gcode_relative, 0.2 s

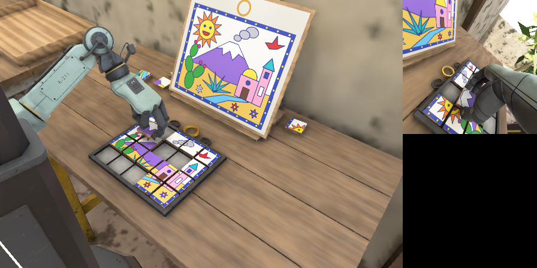R 12 -419 61, 1 0 -100, -96 -27 -1, 47, tips 20 22 148, 30 88 150, 8 88 150, -13 52 67. Base. Camera -623 -89 674, 57 -47 -68, -64 -77 0

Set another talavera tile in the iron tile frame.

G91 G1 X-36.5 Y-2.5 Z-2.0 A0.2 B-0.1 C-3.4 S32.4
